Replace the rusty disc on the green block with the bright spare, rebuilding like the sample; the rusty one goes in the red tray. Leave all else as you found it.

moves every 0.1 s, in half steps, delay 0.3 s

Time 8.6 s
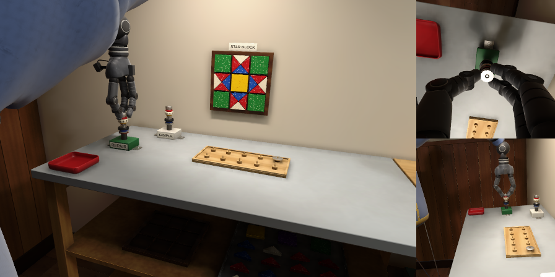C517 R430544472500600500524500597013t500482676i515517678m485516678e500434391

R497496499500482500500m500486494
R499496498500472500500t500522490i500481492m500484493
R499496498500460500500t500525488i500479491m500482492
R499496498500442500500t500524488e486478494
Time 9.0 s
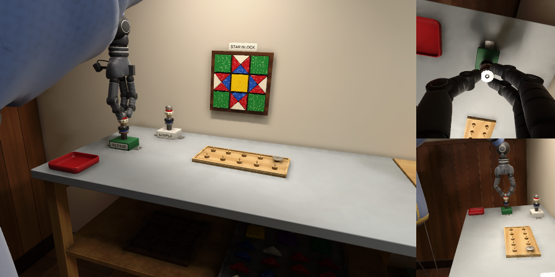C517 R430544472500600500519500598011t500482676i515517678m485515677e499433391

R499496498500426500500t500520491i500482493m500485494
R499496498500410500500t500523489i500480492m500483493
R500496500500400500500t500526487i500478490m500481491e475464486
R500496500500396500500t500528485i500475489m500478490
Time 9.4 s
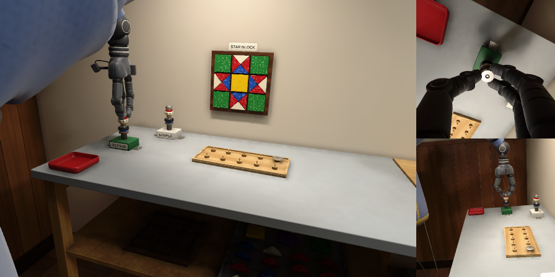C517 R430544472500600500490500600010t500483676i515517678m485515677e498430390

R499496498500394500500e467462486
R499496498500396500500
R499496498501394502500i500476489e465462485
R499496498501394502500
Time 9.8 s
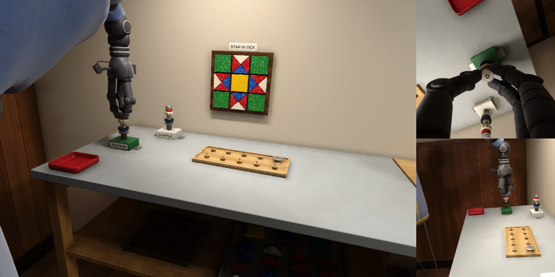C517 R431544473500600500428500569010t500483676i515516678m485515677e493422387

R499496498500396500500
R499496498500396500500e454468486
R496496497500396500500
R498496496503402501500e476484493
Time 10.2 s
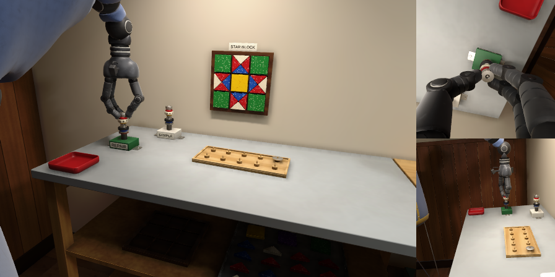C517 R431544473500600500400500499010t500483675i515516678m485515677e485414383

R498496496501410502500e492494498
R500496496500416500500e502504504
R498496496500416500500e503506505
R498496496500416500500e504504503
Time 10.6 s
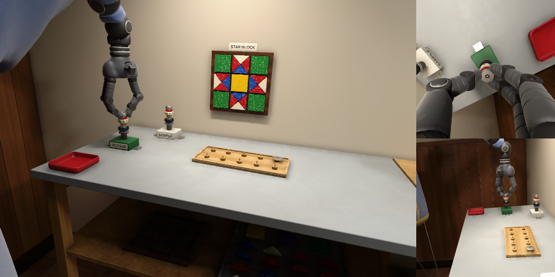C517 R430544474500600500427500432010t500483676i515516678m485514677e477408381

R500496496501416502500e506504503
R500496496501416502500e503502501
R500496496502416499500e504506503
R500496496502418499500e504506503
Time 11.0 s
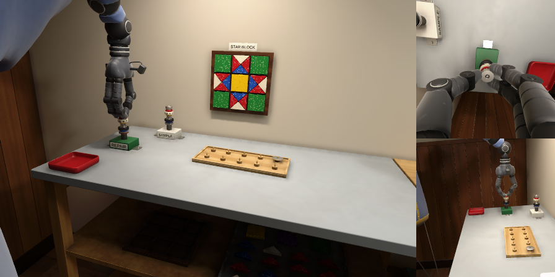C517 R430544474500600500480500402010t500483676i515516678m485514677e476408381

R500496496501418502500e504504503
R500496496500416500500e505504504
R500496496500414500500e502504504
R501496497501416502500e505504502
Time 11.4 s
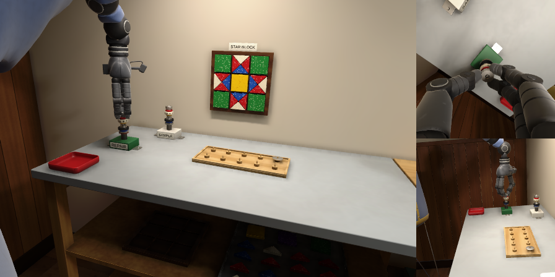C517 R429544474500600500540500409010t500483676i515516678m485514677e477408381

R501496497501418502500e505504502
R501496497500416500500e504504503
R501496497500416500500e506506503
R501496497501416502500e502500499
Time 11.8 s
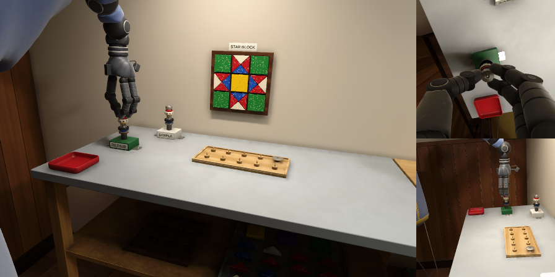C517 R429544473500600499586500449010t500483676i515516678m485514677e477408381

R501496497501416502500e502500499
R501496497502416499500e500500500
R501496497500418500500e500500500
R501496497500432500500e502500499
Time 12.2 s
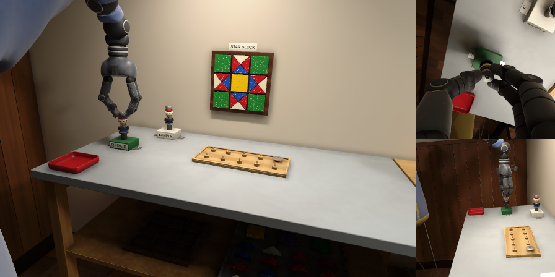C517 R429544473500600499600500507010t500483676i515516678m485514677e477408381

R501496497501448502500
R499496498501470502500
hold
Rt500526487i500478490m500481491
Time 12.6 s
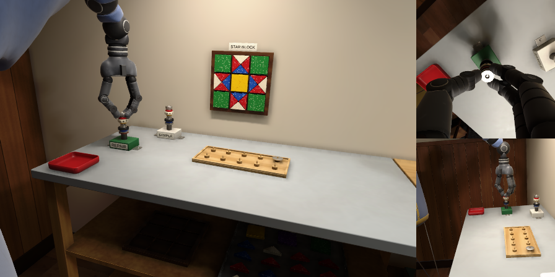C517 R429544473501600500580500561010t500483676i515516678m485514677e476407381

Rt500521491i500482493m500485494
Rt500515494i500487495m500489496
R497496499500502500500t500505498i500496499m500496499
R497496499500506500500t500500499i500501500m500501500
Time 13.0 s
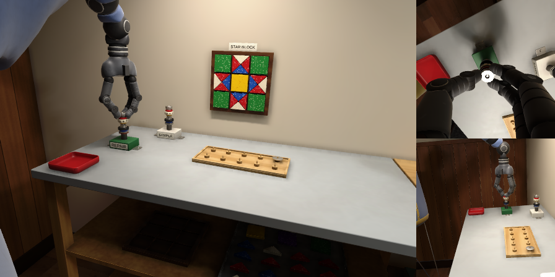C517 R429544472500600500571500571010t500483676i515516678m485514677e476407380

R497496499500510500500t500499500i500502500m500502500
R497496499500518500500t500498499i500503499m500502499
R497496499499534498500t500497499i500504499m500503499
R498498501499552498500t500495500i500505500m500505500
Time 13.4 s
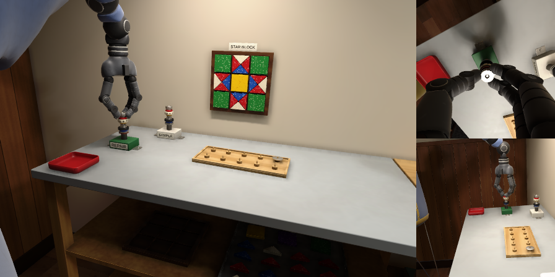C517 R429543473500600500572500569013t500481676i515517678m485516678e476407380

R498498501500578500500i500504500m500505500
R498498501500598500500
R501498502500608500500i500501500m500501500
R500498500499608498500
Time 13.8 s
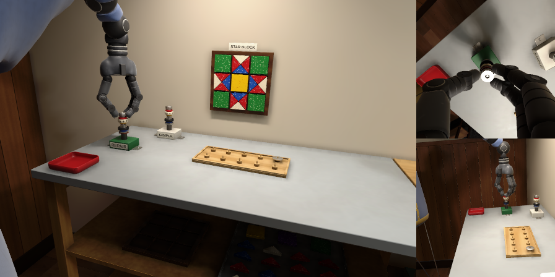C517 R429543473501600500587500550021t500477675i515522678m485521678e478409381

R500498500499610498500
R500498500499608498500
R501498502500608500500
R500498500500606500500
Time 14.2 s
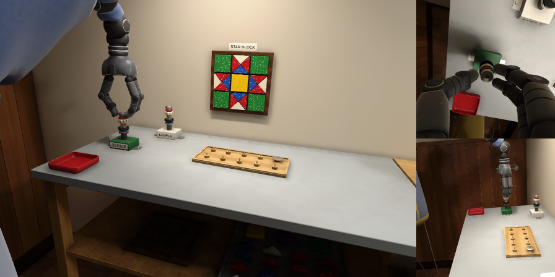C517 R429543473500600500597500476026t500475676i515524678m485524678e488417385

R500498500499604498500
R500498500499606498500e519538515
R500498500499604498500
R502498499499604498500
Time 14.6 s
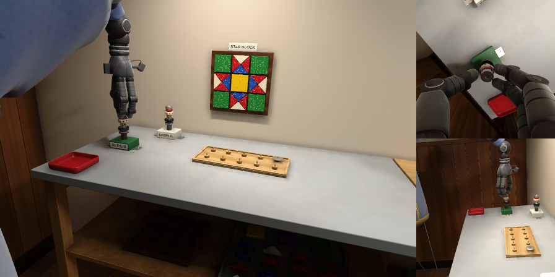C517 R430543474499600500552500414026t500475676i515524678m485523678e495427389

R501498497500604500500
R501500497500602500500
R500498496499600498500e515534510
R500498496497598499500
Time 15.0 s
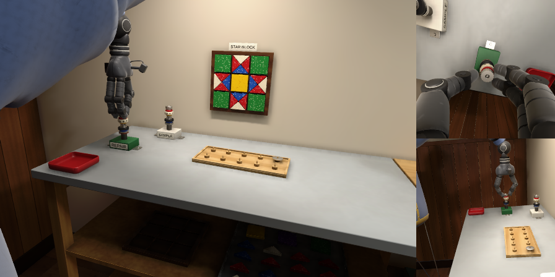C517 R430543474500600500478500403026t500475676i515524678m485523678e500435392

R498498496500598500500
R501500497500594500500e511528508
R501498497499590498500e497496499
R498496496497592499500e495492498
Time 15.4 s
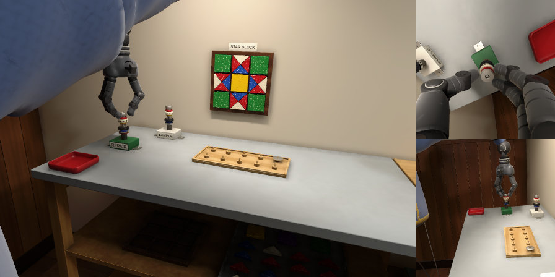C517 R430543473500600500418500443026t500475676i515524678m485523678e504442394

R495496496500596500500
R498498496500596500500e503504501
R501500497500592500500e497494499
R498496496499590498500
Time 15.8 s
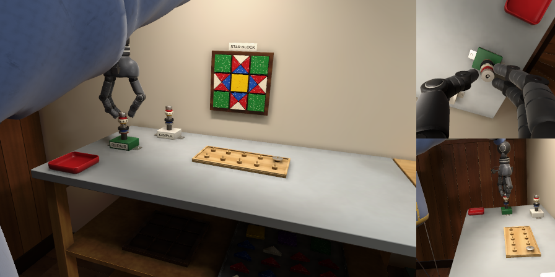C517 R431543473500600500400500508026t500475676i515524678m485523678e504444394

R495498496500586500500e500510504
R496498497500588500500e497494499
R496498497500588500500
R495498498500586500500e504518507
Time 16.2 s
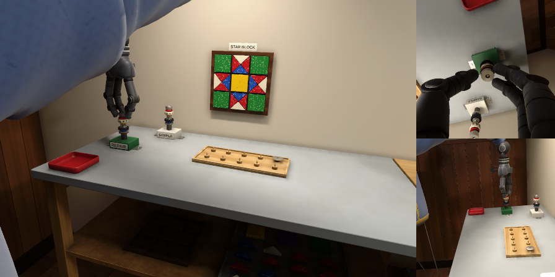C517 R431543472500600500428500569026t500475676i515524678m485523678e505445395

R497500499500582500500e498504501
R497498499500570500500e487474493
R496496497500552500500e483460489
R498496496500528500500
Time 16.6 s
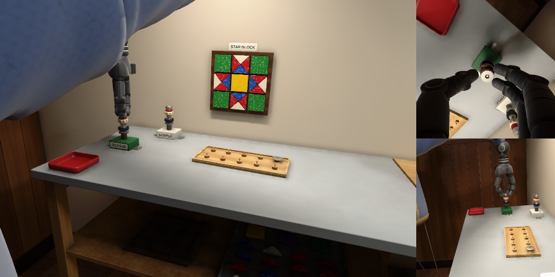C517 R430543472500600500484500599026t500475676i515524678m485523678e505446395

R499498498
hold
hold
R499498498500498500500t500504500i500496500m500496500e495490498
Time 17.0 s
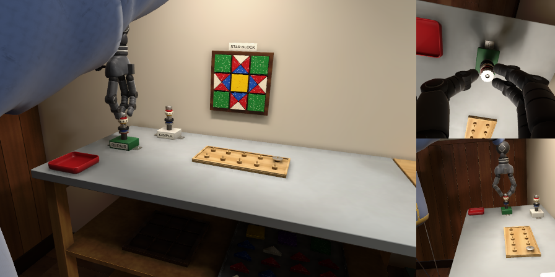C517 R430543472501600500523500597026t500475676i515524678m485523678e502440393

R499498498500496500500e490480494
R499496498500490500500i500496500m500496500e489478492
R497498499500486500500t500503500i500496500m500496500e490480494
R499498498500476500500t500503500i500496500m500496500
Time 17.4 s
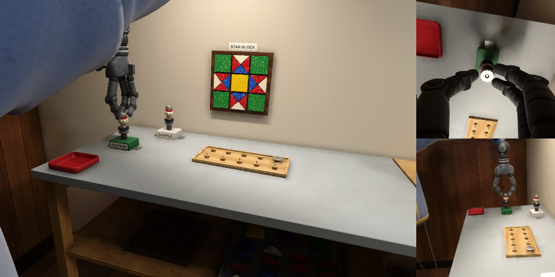C517 R430543472500600500523500597024t500476676i515523678m485523678e502439393

R499498498500464500500t500499500i500501500m500496500
R501498497500444500500t500503499i500497499m500498499e492484493
R502498499501424502500t500512495i500490496m500491496
R499498498501408502500t500520492i500484494m500486494e492484493
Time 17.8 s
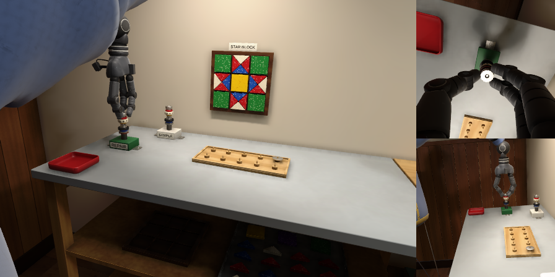C517 R430543472500600500512500599016t500480676i515519678m485518678e500434391

R500496500500398500500t500521490i500483493m500485493
R500496500502396499500t500520491i500483494m500484494
R498496501503394501500i500483493e476462485
R500496500501394502500
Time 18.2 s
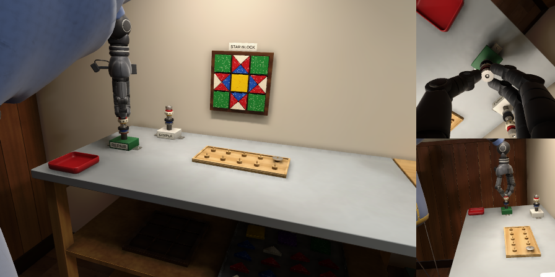C517 R430543472500600500461500592011t500483675i515517677m485515677e498430390

R500496500500394500500
R498496501500392500500e464462488
R497496499500392500500
R497496499501390502500e458462486
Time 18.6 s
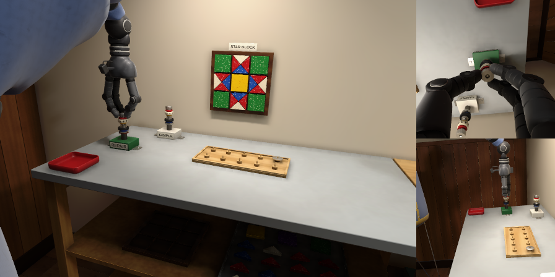C517 R431543473500600500408500539010t500483675i515516677m485515677e493422387

R497496499501388502500
R499496498501398502500
R498496496502408499500e459472488
R498496496502412499500e468480492
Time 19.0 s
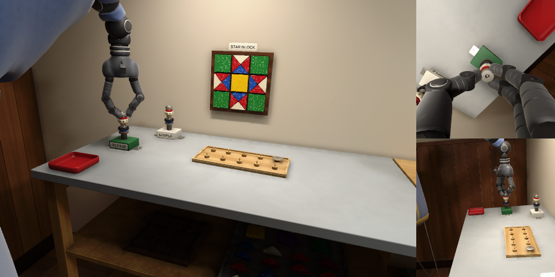C517 R430543474500600500408500461010t500483675i515516677m485514677e485414384

R498496496500414500500e493498499
R499498498501416502500e501504502
R499498498501416502500e504506503
R498496496500414500500e500504504
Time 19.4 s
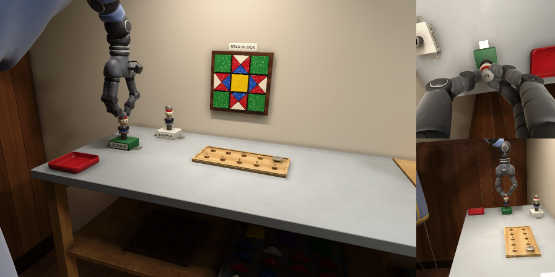C517 R430543474500600500456500410010t500483675i515516677m485514677e477407381

R499496498500416500500e503506505
R499496498500416500500e507508505
R498496496501416502500e506506503
R499498498501414502500e504504503
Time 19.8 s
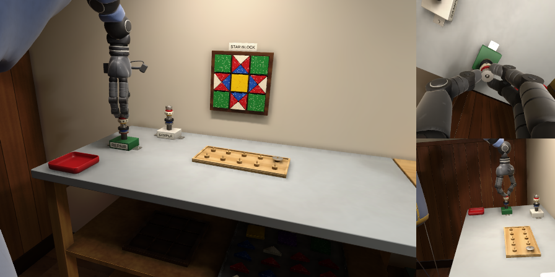C517 R429543474500600500517500401010t500483675i515516677m485514677e476408381

R499496498502414499500e501504502
R499496498502416499500e498502501
R499498498500416500500e504504503
R501496497501416502500e501500502
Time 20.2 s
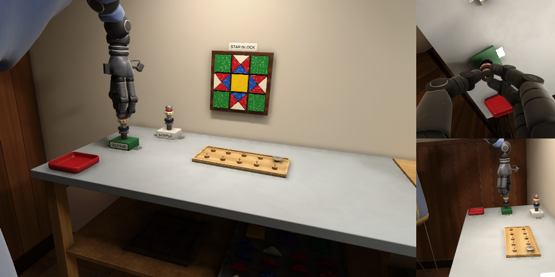C517 R429543474499600499571500430010t500483675i515516677m485514677e477408381

R501496497501416502500e503502501
R501496497502414499500e501502502
R499496498500416500500e501502502
R499498498500416500500e504504503
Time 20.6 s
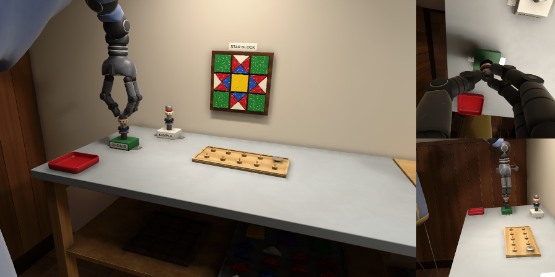C517 R429543473500600499599500484010t500483675i515516677m485514677e477408381

R499496498501414502500e500502500
R501496497501418502500e499500498
R499498498500430500500e501502502
R499496498500444500500
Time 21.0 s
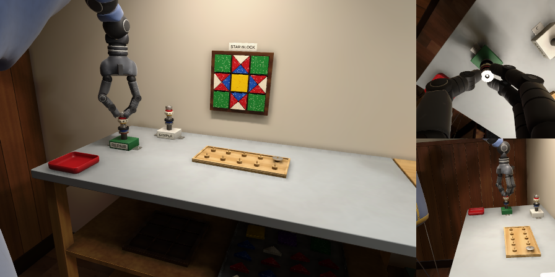C517 R429543473500600499589500546010t500483675i515516677m485514677e477408381

R499496498500468500500
R497498499
R497498499500498500500
hold
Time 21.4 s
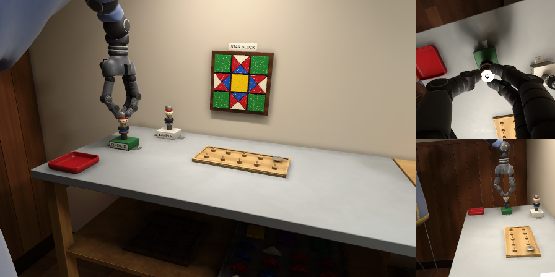C517 R430543472500600499555500584010t500483675i515516677m485514677e476407380

Rt500517492i500487495m500488495
R497496499500502500500t500507497i500495498m500495498
R499496498500506500500t500499500i500501500m500501500
R499496498500510500500t500498500i500502500m500502500
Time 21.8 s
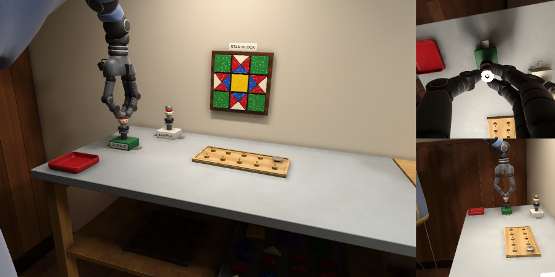C517 R430543472500600500550500587010t500483675i515516677m485514677e475406380

R497496499500518500500t500497500i500503500m500503500
R497498499500532500500t500497500i500503500m500503500
R497498499500550500500i500503500m500503500
R498498501500574500500t500499500i500501500
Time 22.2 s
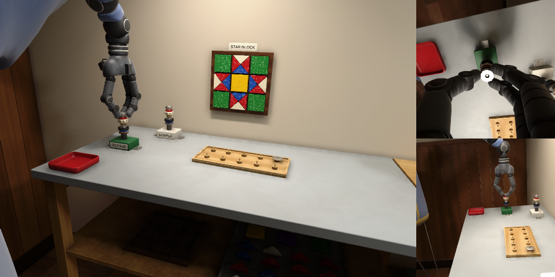C517 R430543472500600499554500584015t500480676i515519677m485517677e476407380

R498498501500596500500
R498498501499606498500
R498498501499608498500t500499500i500501500m500502500
R498498501499608498500t500498500m500503500
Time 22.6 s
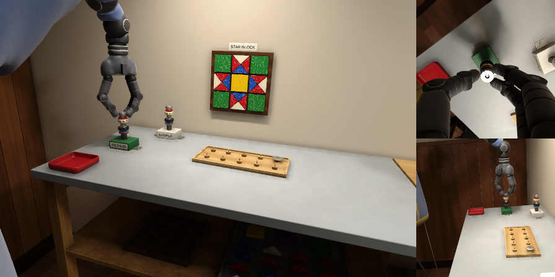C517 R429543473500600500585500553020t500478676i515521677m485520677e480410382

R498498501499608498500t500498501i500502501
R498498501499608498500
R501498502499606498500t500499501
R500498500499608498500m500501501
